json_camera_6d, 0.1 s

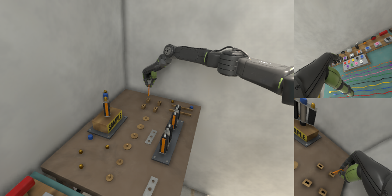R 11 -73 947, -4 85 52, -94 -20 26, 0, tips 15 38 124, 17 53 125, 6 44 67, -9 40 60, -21 40 54. L -141 222 -57, -3 85 52, 99 10 -11, 96, tips 15 12 123, 21 -106 124, 4 -106 125, -13 -107 122, -28 -104 102. Base. Camera 547, 3 -85 -52
{"right": {"position": [0.011, -0.073, 0.947], "rotation": [-0.328, 0.482, -0.813, -0.944, -0.199, 0.263], "gripper": 0.000, "thumb": [0.015, 0.038, 0.124], "index": [0.017, 0.053, 0.125], "middle": [0.006, 0.044, 0.067], "ring": [-0.009, 0.040, 0.060], "little": [-0.021, 0.040, 0.054]}, "left": {"position": [-0.141, 0.222, -0.057], "rotation": [0.142, -0.512, 0.847, 0.989, 0.100, -0.106], "gripper": 0.096, "thumb": [0.015, 0.012, 0.123], "index": [0.021, -0.106, 0.124], "middle": [0.004, -0.106, 0.125], "ring": [-0.013, -0.107, 0.122], "little": [-0.028, -0.104, 0.102]}, "base": [0.000, 0.000, 0.000]}

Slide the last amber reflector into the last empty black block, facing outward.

{"right": {"position": [0.021, -0.105, 0.915], "rotation": [-0.176, 0.499, -0.848, -0.984, -0.124, 0.131], "gripper": 0.000, "thumb": [0.017, 0.048, 0.121], "index": [0.018, 0.042, 0.121], "middle": [0.006, 0.044, 0.064], "ring": [-0.009, 0.041, 0.057], "little": [-0.021, 0.040, 0.053]}, "left": {"position": [-0.141, 0.223, -0.057], "rotation": [0.142, -0.512, 0.847, 0.989, 0.100, -0.106], "gripper": 0.096, "thumb": [0.015, 0.012, 0.123], "index": [0.021, -0.106, 0.124], "middle": [0.004, -0.106, 0.125], "ring": [-0.013, -0.107, 0.122], "little": [-0.028, -0.104, 0.102]}, "base": [0.000, 0.000, 0.000]}
